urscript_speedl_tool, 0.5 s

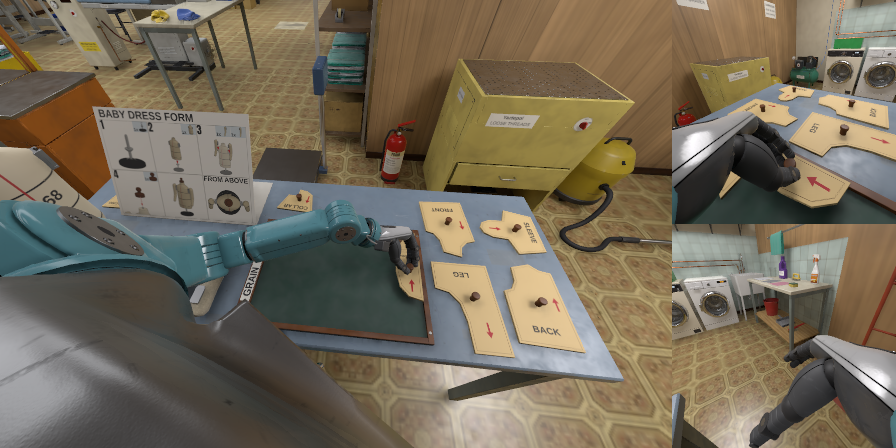R 386 478 -86, 53 75 40, 54 6 -84, 96, tips 15 -12 123, 21 106 124, 4 106 125. L 179 522 303, 45 79 -42, -68 -1 -73, 11, tips 15 -30 125, 21 -58 125, 4 -55 126. Base. Head 38 50. Camera 566, 0 77 64, 100 0 0

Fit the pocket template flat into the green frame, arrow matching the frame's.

speedl(in_tool([0.000, 0.000, 0.000, 0.00, 0.00, 0.00]), a=5) # right
rq_move(0) # right
set_thumb([0.000, 0.000, 0.000]) # right
set_index([0.000, 0.000, 0.000]) # right
set_middle([0.000, 0.000, 0.000]) # right
speedl(in_tool([-0.005, 0.001, 0.008, 0.00, -0.07, -0.05]), a=5) # left
rq_move(255) # left
set_thumb([0.000, 0.000, 0.000]) # left
set_index([0.000, 0.000, 0.000]) # left
set_middle([0.000, 0.000, 0.000]) # left
set_base([0.000, 0.000, 0.000])
set_head([0.00, 0.00])
